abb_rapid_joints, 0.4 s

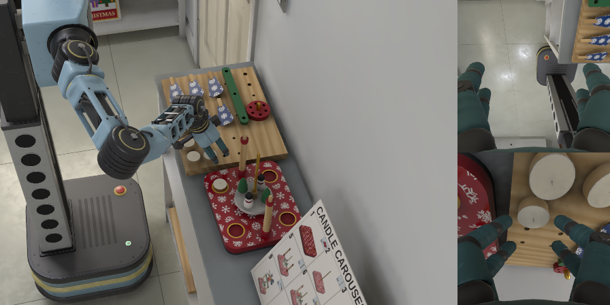R joints 68 78 -98 128 50 -54 -43, 413 -257 60, 36 11 -93, -28 96 0, 48, tips 19 -33 131, 19 32 131, -19 32 131, -19 -31 131. L joints 110 65 -89 116 -73 103 -37, 402 254 320, 0 0 -100, 0 -100 0, 112, tips 19 66 131, 19 -66 131, -19 -66 131, -19 66 131. Torso joints 725. Base. Camera 125 -1450 1475, 17 63 -76, 97 -22 4
T_ROB_R: MoveAbsJ [68.3,77.6,-98.4,128.3,50.2,-53.7,-43.3], vmax, fine, tool0;
T_ROB_R: g_MoveTo 48.0;
T_ROB_R: Set_thumb [18.9,-32.7,131.1];
T_ROB_R: Set_index [18.6,31.6,130.6];
T_ROB_R: Set_middle [-18.6,31.7,130.8];
T_ROB_R: Set_ring [-18.6,-31.4,130.7];
T_ROB_L: MoveAbsJ [110.4,65.2,-89.2,116.3,-73.5,103.3,-36.8], vmax, fine, tool0;
T_ROB_L: g_MoveTo 111.7;
T_ROB_L: Set_thumb [18.6,66.1,131.0];
T_ROB_L: Set_index [18.6,-66.1,131.0];
T_ROB_L: Set_middle [-18.6,-66.1,131.0];
T_ROB_L: Set_ring [-18.6,66.1,131.0];
Set_torso [725.3];
Set_base [0.0,0.0,0.0];

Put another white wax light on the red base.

T_ROB_R: MoveAbsJ [67.5,77.1,-98.7,127.6,49.1,-53.0,-42.6], vmax, fine, tool0;
T_ROB_R: g_MoveTo 46.1;
T_ROB_R: Set_thumb [18.9,-30.2,131.2];
T_ROB_R: Set_index [18.6,29.8,130.6];
T_ROB_R: Set_middle [-18.6,29.4,130.9];
T_ROB_R: Set_ring [-18.6,-29.6,130.7];
Set_base [-0.1,0.0,0.0];
